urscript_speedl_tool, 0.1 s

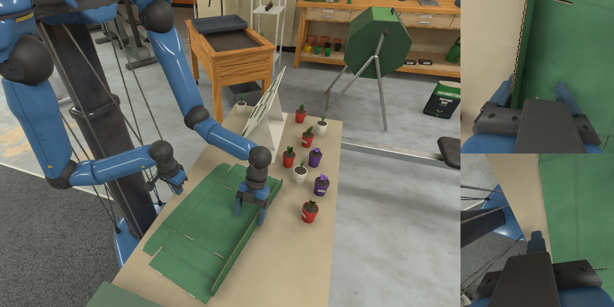R -213 738 651, 7 98 16, 85 2 -53, 0. L 47 752 539, -15 94 -31, -86 4 51, 81. Base. Camera 1573, -2 65 76, 100 3 0

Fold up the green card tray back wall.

speedl(in_tool([-0.001, 0.008, 0.001, 0.00, 0.00, 0.00]), a=5) # right
rq_move(255) # right
speedl(in_tool([0.000, 0.000, 0.000, 0.00, 0.00, 0.00]), a=5) # left
rq_move(37) # left
set_base([0.000, 0.000, 0.00])
